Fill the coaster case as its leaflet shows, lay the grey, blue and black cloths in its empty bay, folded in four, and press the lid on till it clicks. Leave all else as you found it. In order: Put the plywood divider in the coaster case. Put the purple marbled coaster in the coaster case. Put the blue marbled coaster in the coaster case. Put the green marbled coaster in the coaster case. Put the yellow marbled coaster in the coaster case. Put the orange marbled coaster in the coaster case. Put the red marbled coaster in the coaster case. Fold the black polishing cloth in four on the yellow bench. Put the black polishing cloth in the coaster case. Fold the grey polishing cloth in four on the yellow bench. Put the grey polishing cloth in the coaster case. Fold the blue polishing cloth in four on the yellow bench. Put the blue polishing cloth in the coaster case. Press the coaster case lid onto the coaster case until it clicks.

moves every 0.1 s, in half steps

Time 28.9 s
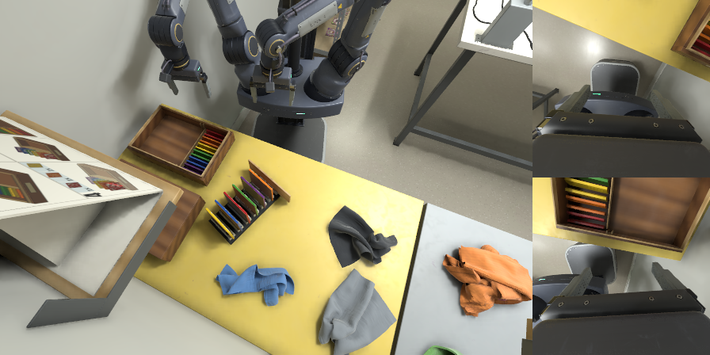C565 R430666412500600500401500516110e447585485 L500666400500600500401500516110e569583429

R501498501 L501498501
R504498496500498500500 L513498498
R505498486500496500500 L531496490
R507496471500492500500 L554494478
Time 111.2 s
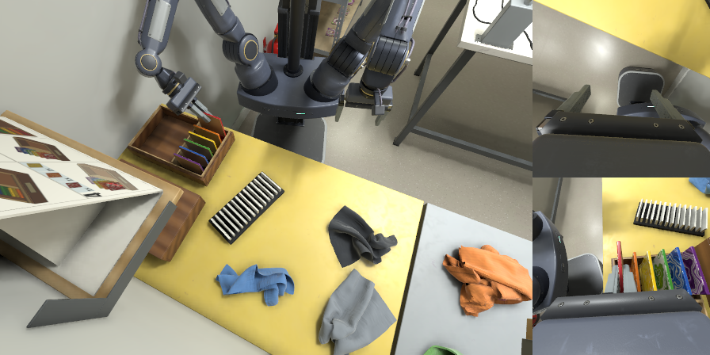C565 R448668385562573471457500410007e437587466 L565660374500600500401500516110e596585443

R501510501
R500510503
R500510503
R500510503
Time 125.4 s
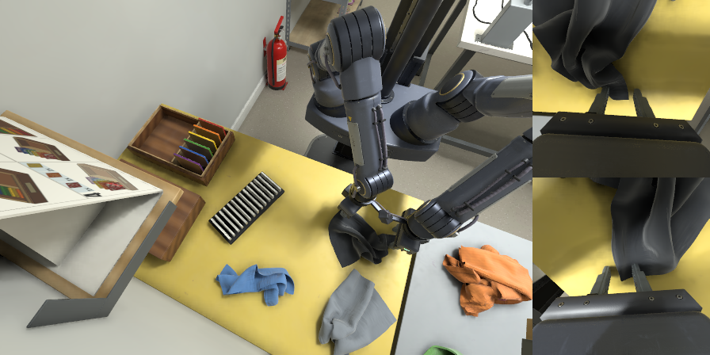C565 R560699314500600500424500435039e539580361 L591698291500600500544500590044e629577321

R499504501 L500504503500500500500
R499506501501500499495 L500504503500500500494
R500504503
hold
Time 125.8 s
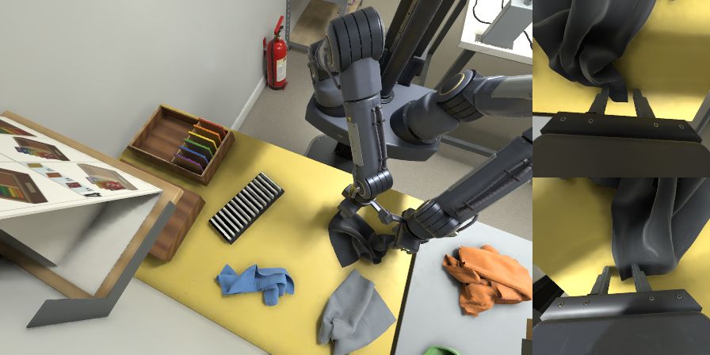C565 R560699314500600500424500436039e539581361 L591699291500600500544500590044e629577320

hold
L500502503
R500502503
R500502503500500500495 L500504503500500500495
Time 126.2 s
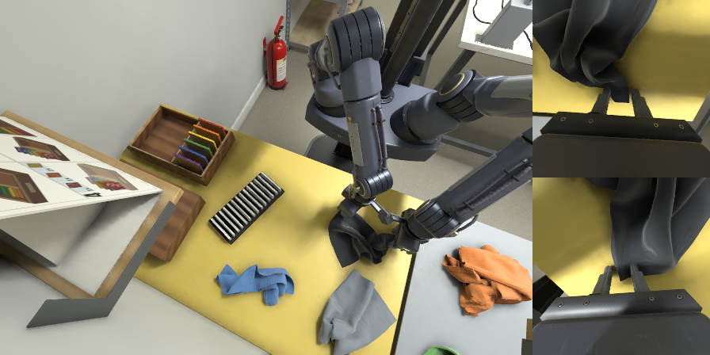C565 R560699314500600500424500435029e539581361 L591699291499600499544501590033e629577320

hold
R502504504500500500495 L500502503501500499492
hold
hold
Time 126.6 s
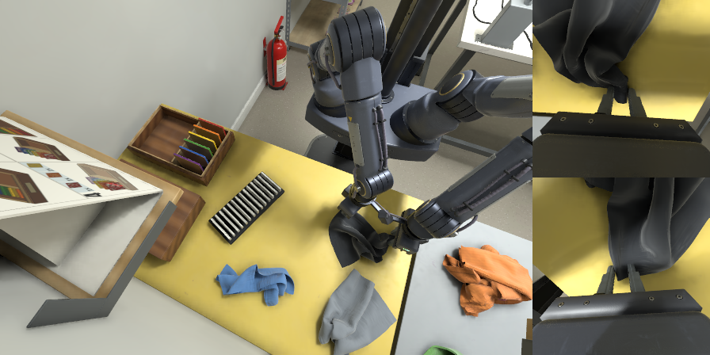C565 R560699314500600499424499436024e540581361 L591699291499600499544501590025e628577320

hold
R500502503501500499494 L502502504501500499495
hold
R502504504 L500504503
hold
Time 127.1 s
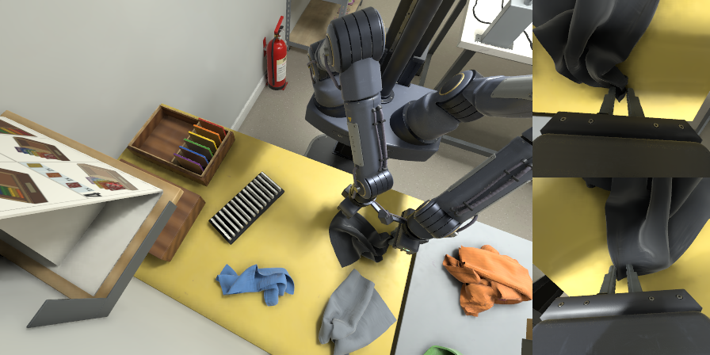C565 R560699314500600500424500436018e539581361 L591699291500600500544501590021e628578320

R500504503500500500496 L502502504500500500494
R500504503
hold
R500502503 L501504501
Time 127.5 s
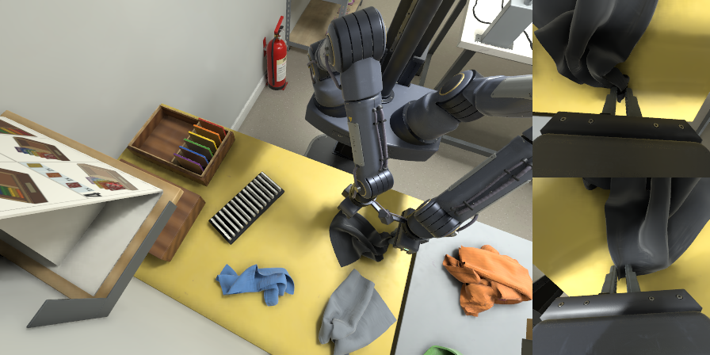C565 R560699314500600500424499436014e540581361 L591699291499600499544501590015e629577321

R500502503501500499495 L501504501501500499495
L500502503
R500504503
hold
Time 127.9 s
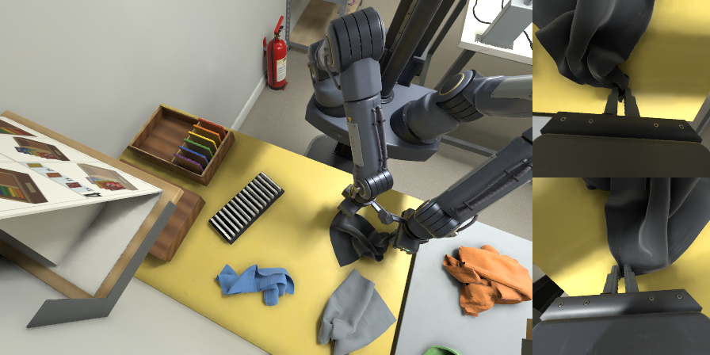C565 R560699314500600500424500436010e539581361 L591699291499600499544501590010e628577320

R500504503499500499495 L500504503501500499495
R500504503499500499495 L500504503501500499495
R500506503
L502504504500500500500
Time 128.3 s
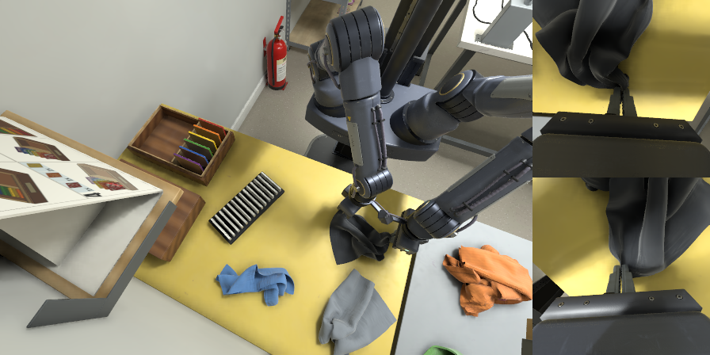C565 R560699314501600499424500436003e539580361 L591699291500600500544500590004e628578320

R500502503 L502502504
hold
hold
hold
L501504501
R500504503
L500502503
hold
hold
L501504501
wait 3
L500502503
hold
hold
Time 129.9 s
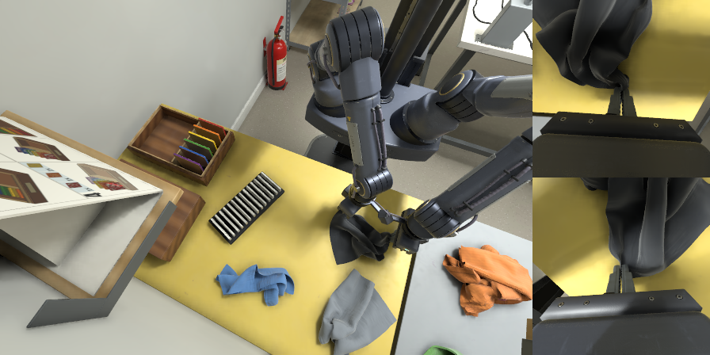C565 R560699314501600499424500436003e539581361 L591699291500600500544501590003e628577320

L501504501
hold
hold
hold
L500502503
hold
hold
hold
L501504501
hold
hold
L501502501
hold
hold
L500504503
hold
hold
hold
L501502501
hold
hold
L500504503
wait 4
L501502501
hold
hold
L500504503
hold
hold
hold
L500502503
hold
hold
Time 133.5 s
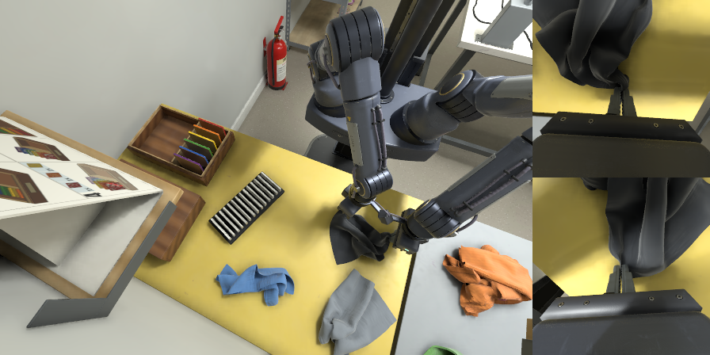C565 R560699314501600499424500436003e539581361 L591699291500600499544501590003e628577320

R496492502501496501500 L500492500
R493480499501494501500 L499480499
R490464494500492500500 L496462496
R487452491500490500500 L494450495
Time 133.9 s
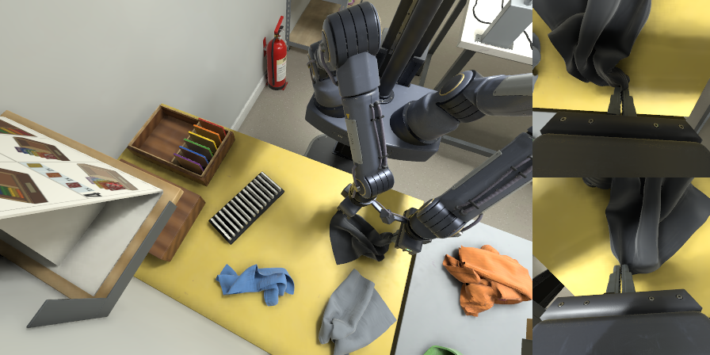C565 R559694313500600500426500432003e538579362 L591694290500600500544500590003e630576322

R485442487500488500500 L493442493
R484444488500488500500 L493444493
R485446490500490500500 L494446495
R484446488500490500500 L494446495
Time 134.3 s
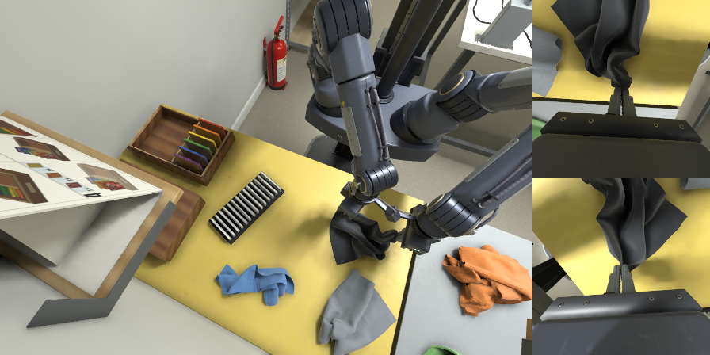C565 R555683310500600500432500427003e533576367 L589682289500600500544500590003e634572327

R482446490500490500500 L491444495
R481446491500490500500 L488448495
R480446493500490500500 L486446495
R478448494500490500500 L484448497
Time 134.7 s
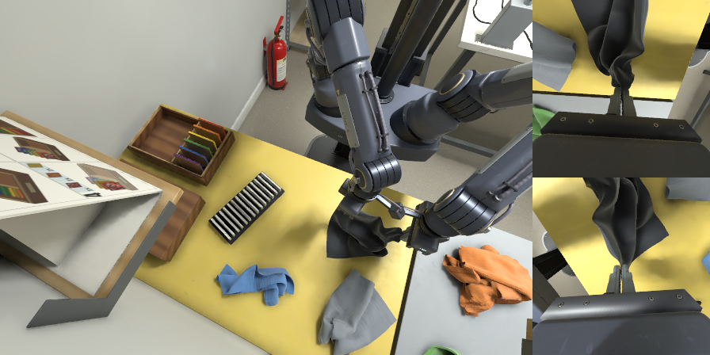C565 R551672308500600500438500422003e530573371 L587671287500600500544500590003e636569330

R478446494500490500500 L483446495
R478446494500492500500 L484448497
R478448494500492500500 L484448497
R478448494500490500500 L484446497
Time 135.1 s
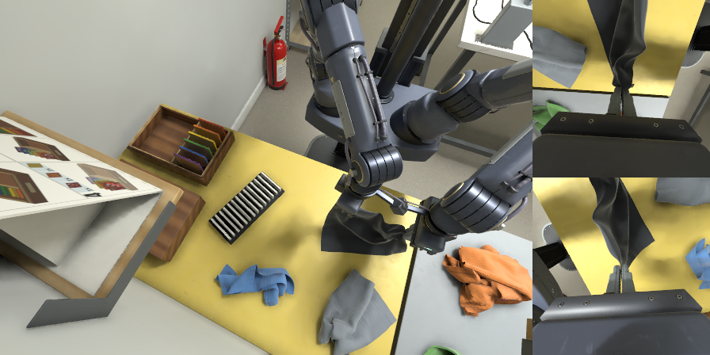C565 R547661306500600500443501418003e527571375 L583661286500600500544500590003e636568333

R478446494499490501500 L484446497
R478448494499492501500 L484450497
R478448494500492500500 L484448497
R477448493500490500500 L484448497501500499500
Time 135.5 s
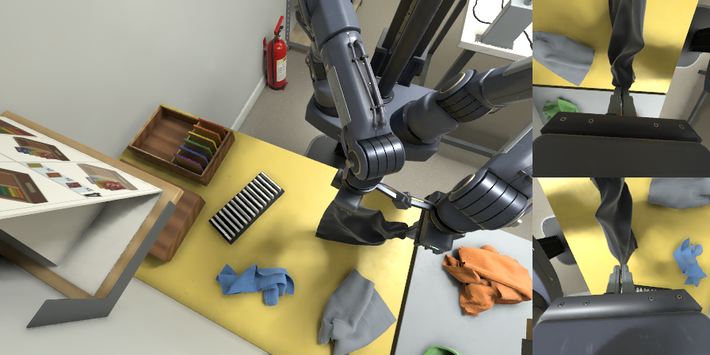C565 R543651305500600500447500415003e525569378 L581651285500600500544500590003e636567335

R477446493500490500500 L484448497
R477446493500492500500 L484448497
R478448494500492500500 L484448497
R480448496500492500500 L484448497
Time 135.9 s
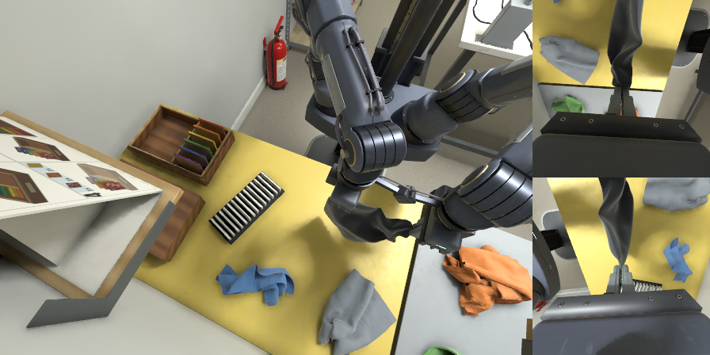C565 R538641303500600500453500412003e524569379 L577641284500600500544500590003e635566335

R481456497500492500500 L487456497
R487470499500494500500 L490470499500498500500
R493482499 L494484500
L499494501
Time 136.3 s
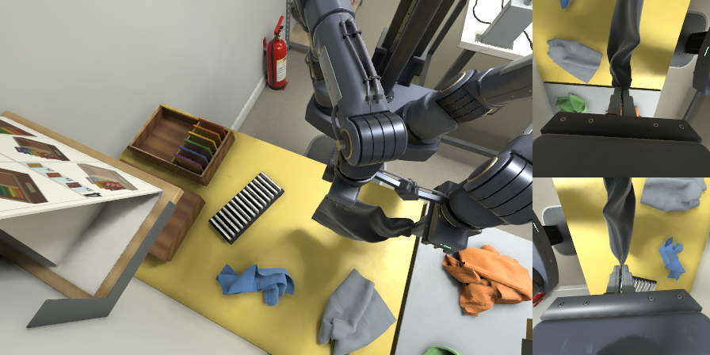C565 R535634302500600500457500410003e523569380 L575634283500600500543499590003e633566335

hold
hold
hold
hold
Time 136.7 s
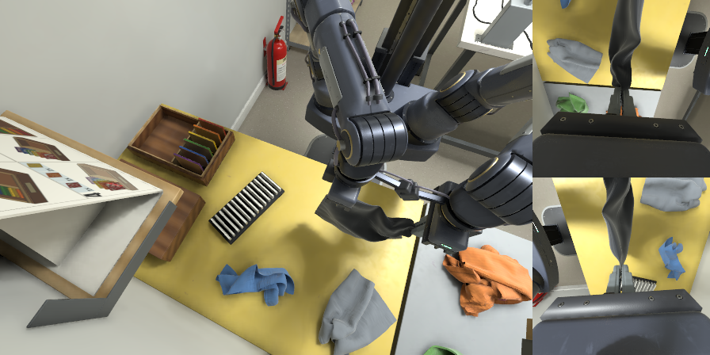C565 R535634302500600500457500410003e523569380 L575634283500600500543500590003e633566335

hold
hold
hold
R503500503
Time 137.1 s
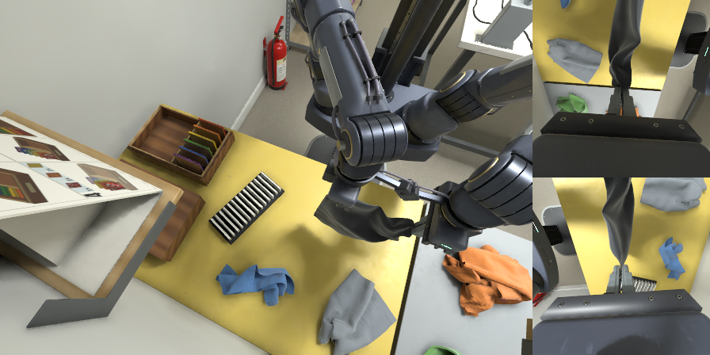C565 R535634302500600500457500410003e523569380 L575634283500600500543500590003e633566335

hold
hold
hold
hold
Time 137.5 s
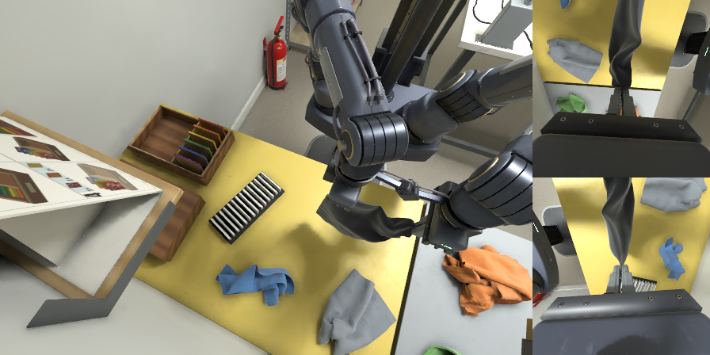C565 R536634302500600500457500410003e524569380 L575634283500600500543500590003e633566335

hold
hold
hold
hold
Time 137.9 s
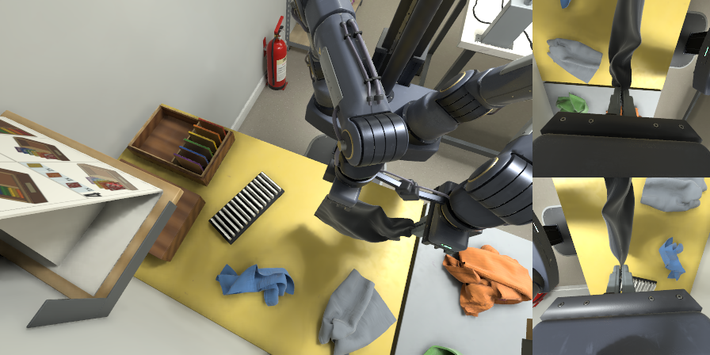C565 R536634302500600500457500410003e524569380 L575634283500600500543500590003e633566335

hold
hold
hold
hold
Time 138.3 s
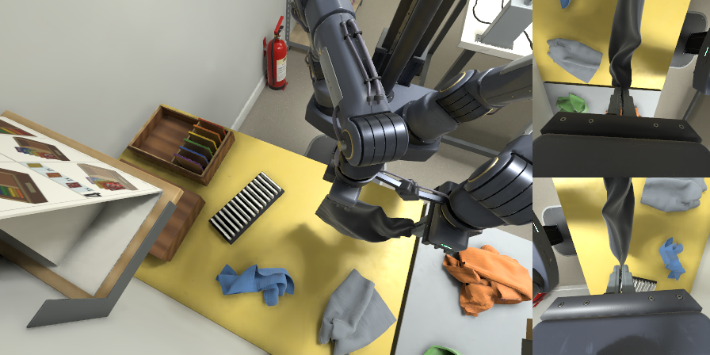C565 R536634302500600500457500410003e524569380 L575634283500600500543500590003e633566335

hold
hold
R497502495 L497504497
R491504486 L495510490
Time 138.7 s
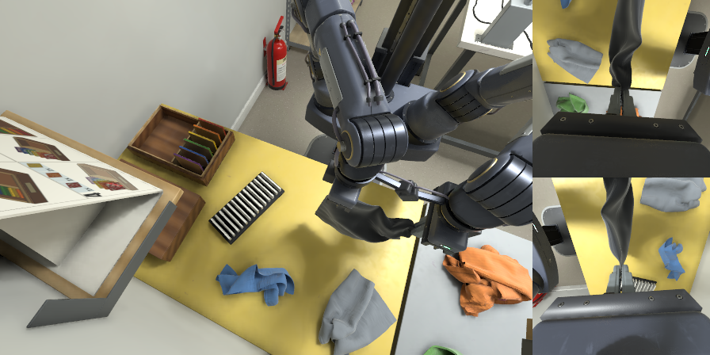C565 R536634302500600500457500410003e524569379 L575634283500600500543500590003e633566335

R486510477 L492516482
R483512471 L489520477
R482514468 L486524474
R481514467 L486524474
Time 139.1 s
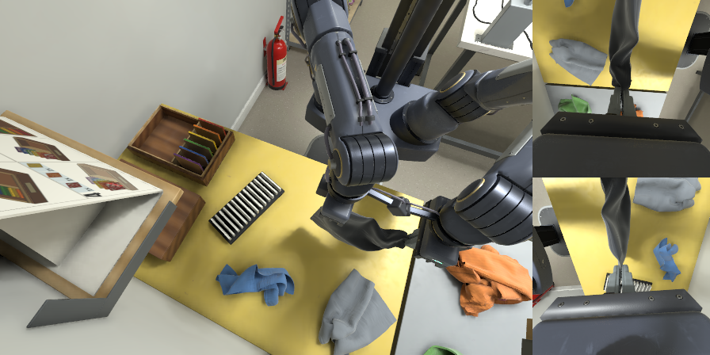C565 R532637295500600501457501410003e523573374 L572639277500600500543499590003e629569331

R481514467 L487524475
R481514467 L487524475
R481514467 L487524475
R482514468 L486522474
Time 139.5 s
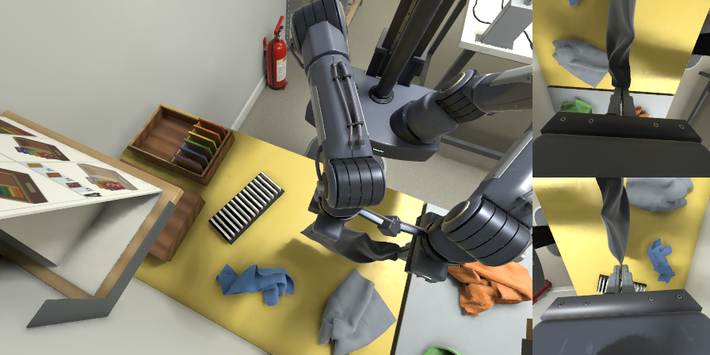C565 R528640288500600501457501410003e523578367 L570644272500600501543499590003e625573326

R486516474 L487522475
R490520484499500501500 L487524475
R497526500 L488524474
R505530515 L489524477
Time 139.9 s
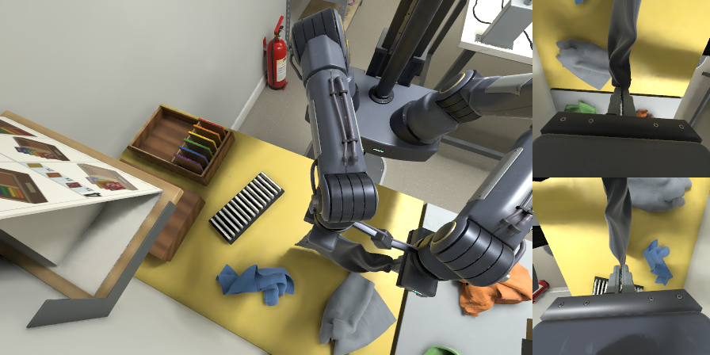C565 R526644285500600500457500410003e523582363 L567649266500600501543499590003e621577322

R509532524 L492524485
R512532526 L497526495
R513530528 L503528505
R515528529 L507532514
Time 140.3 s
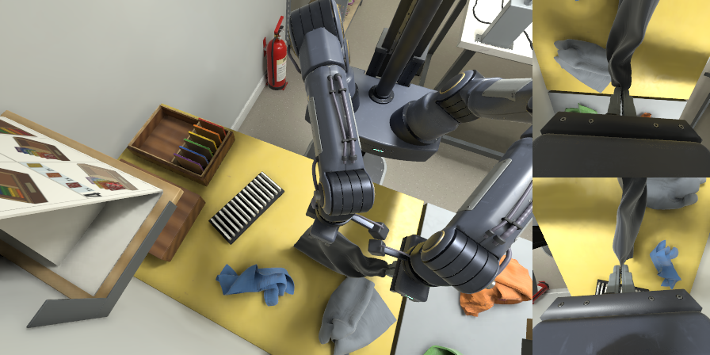C565 R529652290500600500457500410003e522579367 L566656265501600500543499590003e620580320

R513528530 L510534519
R513526530 L510532522
R515528532 L510530525
R515526529 L512526526
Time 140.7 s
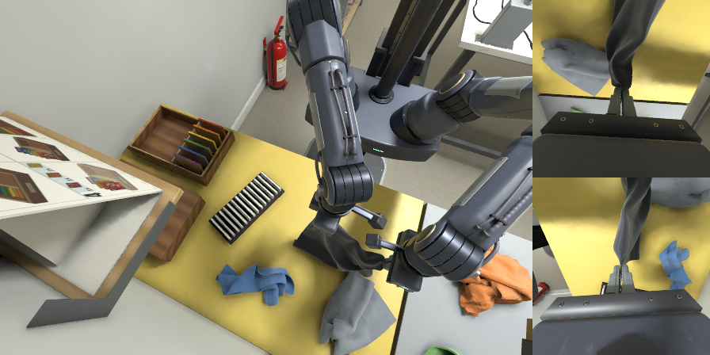C565 R531658296500600500457500410003e521576370 L568663269500600500543500590003e621579320

R515526529 L515524529
R513526530 L515522529
R515526532 L515522529
R515526532 L515522529
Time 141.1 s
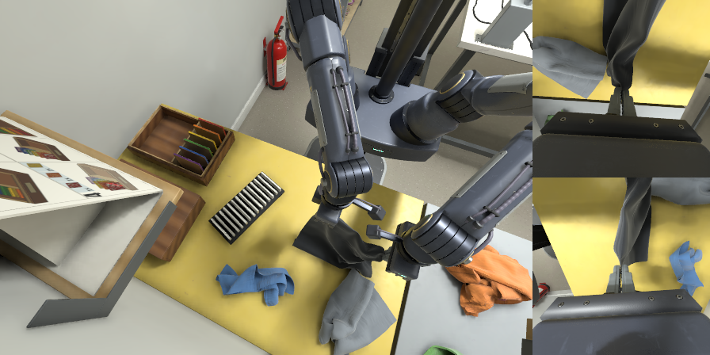C565 R534663301499600500457500410003e521574373 L571667274500600500543500590003e624577322

R516526530 L515524529
R515526532 L513524530
R513526530 L513524530
R513526530 L513522530
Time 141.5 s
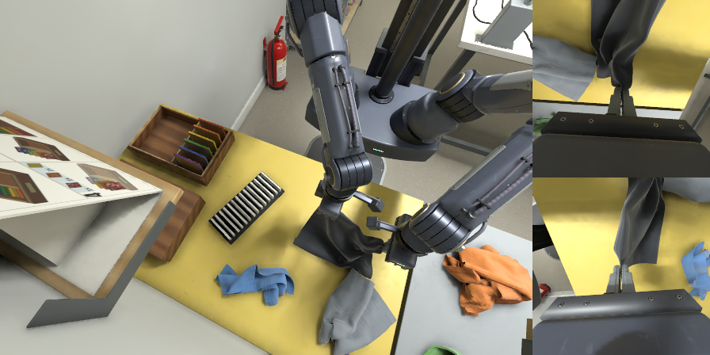C565 R537669307500600500457500410003e521573375 L573672280500600500543500590003e626575324

R513526530 L515522529
R513526530 L515522529
R513528530 L513524530
R515528532 L513524530
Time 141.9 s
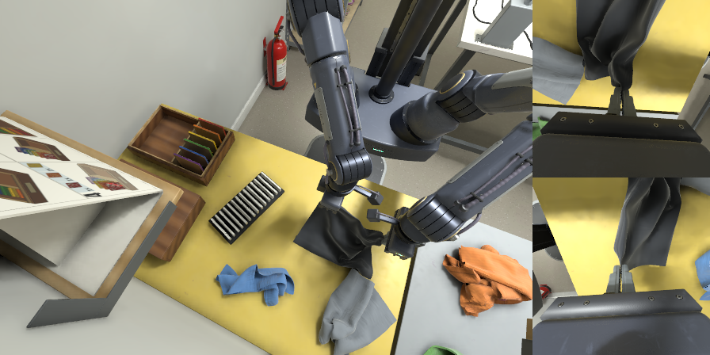C565 R539675313500600500457500410003e522572376 L576677286500600500543500590003e627574325

R516526530 L515522529
R515526529 L515522529
R513526530 L515524529
R512528532 L513524530
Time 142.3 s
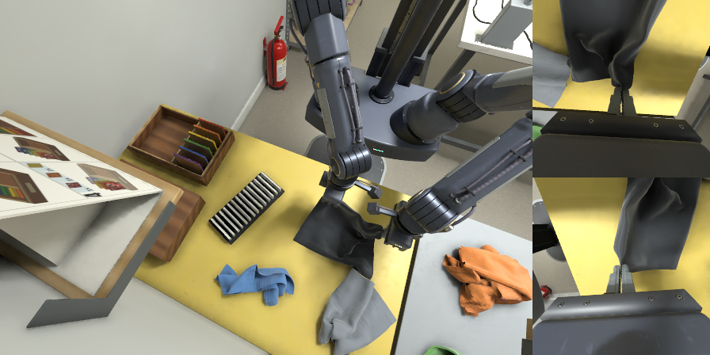C565 R542681320500600500457500410003e523572376 L580683292500600500543500590003e628573326

R515526532 L513524530
R516526530 L515524529
R515526529 L515524529
R513528530 L513522530
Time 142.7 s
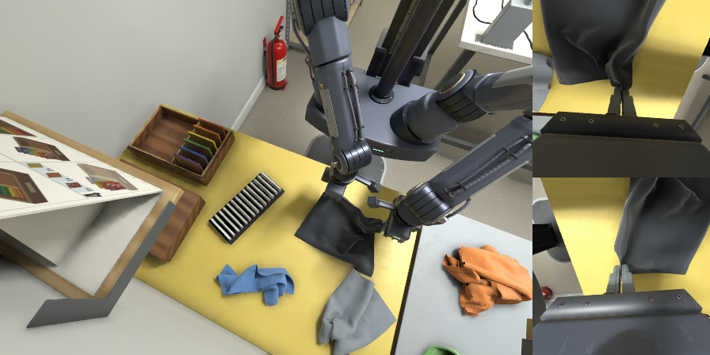C565 R545687326500600500457500410003e524572375 L582688298500600500543500590003e628573326

R513528530 L513522530
R515526532 L515524529
R515524532 L515524529
R515524532 L515522532
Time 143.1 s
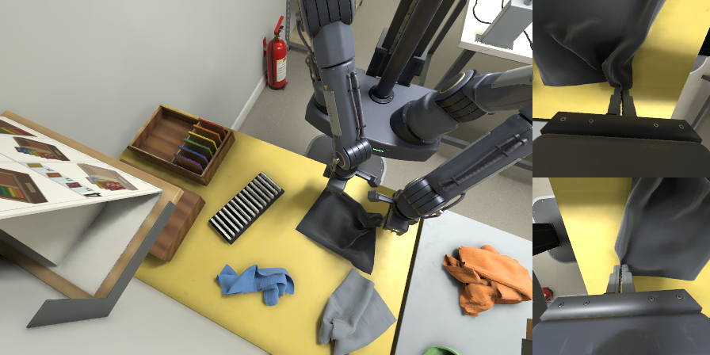C565 R548693332500600500457500410003e526572374 L585693303500600500543500590003e627573326

R516524533 L515520532
R516522533 L515518532
R513516528 L512514526
R508512521 L510510519
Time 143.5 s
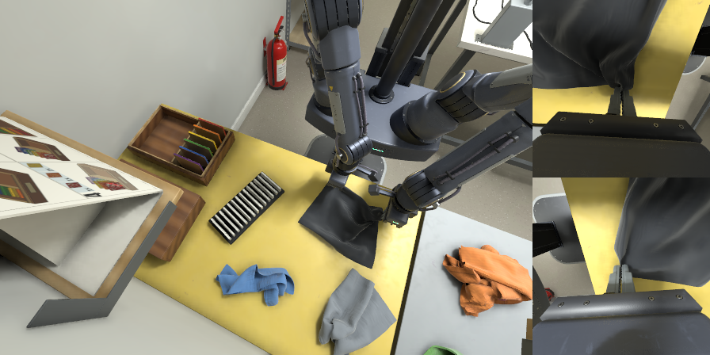C565 R551697337500600500457500410003e529572373 L588697309500600500543500590003e626572327

L505506510
L502502504
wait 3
L501498501500500500508
hold
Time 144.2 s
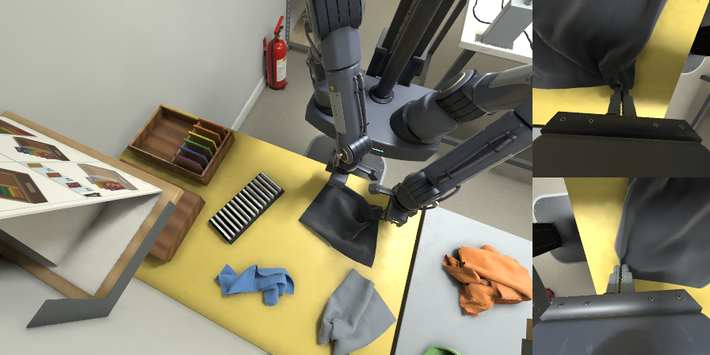C565 R551697338500600500457500410003e530572373 L588698310500600500543500590003e625572327

L500498503
R500500503 L500498503
hold
hold
L501498501500500500511
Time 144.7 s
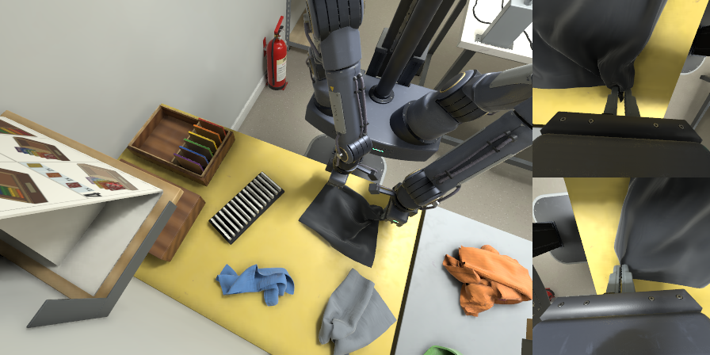C565 R551698338500600500457500410003e530572373 L588698310500600500543499590011e625572327

hold
hold
hold
L500498503500500500512
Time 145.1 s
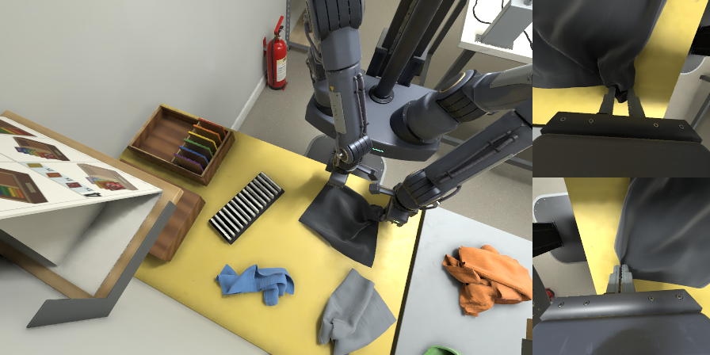C565 R551698338500600500457500410003e530572373 L588697310500600500543499590022e626572327

L500496503
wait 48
L499498501500500500511
hold
L501498501
